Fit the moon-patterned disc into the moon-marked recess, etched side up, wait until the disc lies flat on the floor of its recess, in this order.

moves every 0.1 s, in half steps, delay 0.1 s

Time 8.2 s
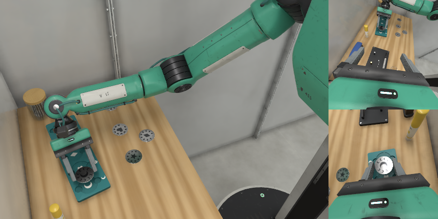C547 R446706367535573442414500448054e513661434 L487664300460553575587495550110e594672268

R509506489
hold
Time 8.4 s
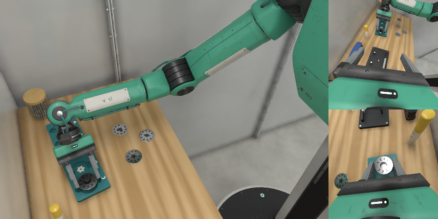C547 R448708363535573441414500448054e514662432 L487664300460553575587495550110e594672268

hold
hold
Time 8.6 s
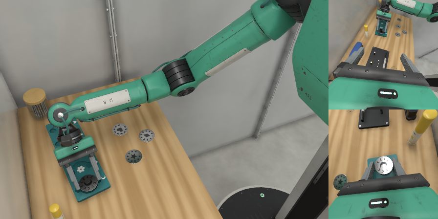C547 R448708363535573441414500448054e515662432 L487664300460553575587495550110e594672268

hold
hold
R501498503
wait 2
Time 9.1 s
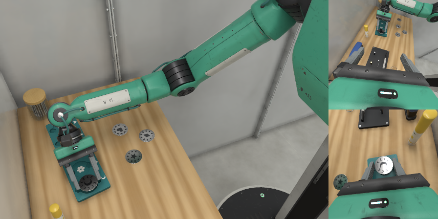C547 R448708363535573441414500448054e515662432 L487664300460553575587495550110e594672268

hold
R502504501
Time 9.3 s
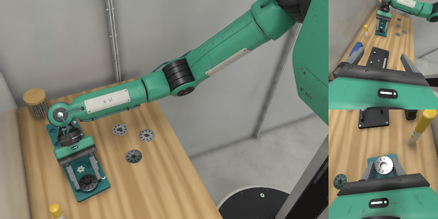C547 R448708363535573441414500448054e515662432 L487664300460553575587495550110e594672268

R499512502
R500514500
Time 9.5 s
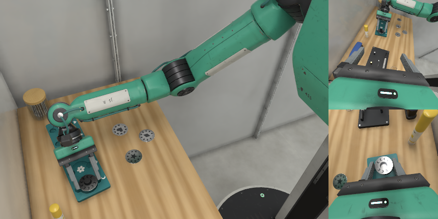C547 R448709363535573441414500448054e514662432 L487664300460553575587495550110e594672268

R502510501
R502508501
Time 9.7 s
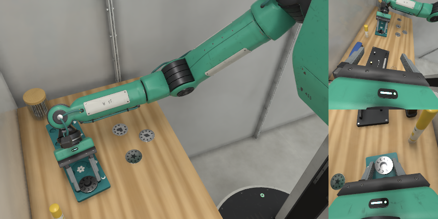C547 R447711363536573441414500448054e514662432 L487664300460553575587495550110e594672268

R502506501
hold
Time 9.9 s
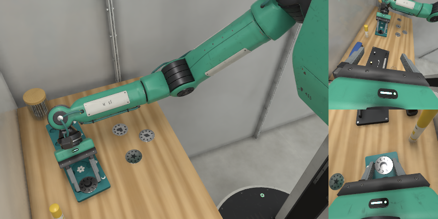C547 R447712364536573441414500448054e514662432 L487664300460553575587495550110e594672268

R503500499
hold
hold
